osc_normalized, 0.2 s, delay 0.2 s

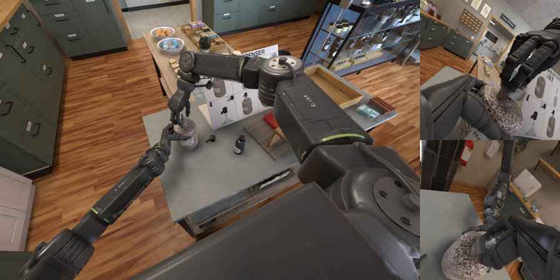R 560 -119 1020, 0 0 -100, -48 88 0, 35, tips 14 16 104, 20 64 105, 5 64 105, -8 36 47, -18 35 43. L 561 -108 958, 20 -94 -26, -98 -21 0, 81, tips 13 13 102, 18 -89 104, 4 -87 105, -10 -86 103, -23 -83 88. Base. Head -25 54. Camera 121 -31 1481, 53 -25 -81, -42 -91 0

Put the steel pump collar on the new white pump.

[0.000, 0.000, 0.000, 0.000, 0.000, 0.000, 0.51, 0.000, 0.000, 0.000, 0.000, 0.000, 0.000, 0.000, 0.000, 0.000, 0.000, 0.000, 0.000, 0.000, 0.000, 0.000, 0.000, 0.000, 0.000, 0.000, 0.000, 0.000, -0.84, 0.000, 0.000, 0.000, 0.000, 0.000, 0.000, 0.000, 0.000, 0.000, 0.000, 0.000, 0.000, 0.000, 0.000, 0.000, 0.000, 0.000, 0.000, 0.000, 0.000]
